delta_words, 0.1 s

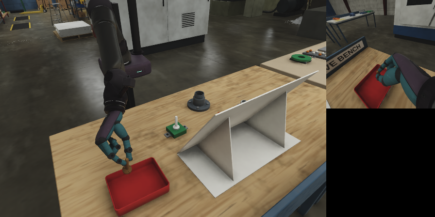R -118 399 350, 49 75 -44, -66 0 -75, 0, tips 15 37 124, 16 57 125, 7 46 63, -11 43 56, -22 41 51. Base. Camera 1374, -2 56 83, 100 4 0

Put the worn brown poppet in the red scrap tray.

R right 2 down 24 away 3t501505499i500495499m500500500r500499500l501500500 B500500500
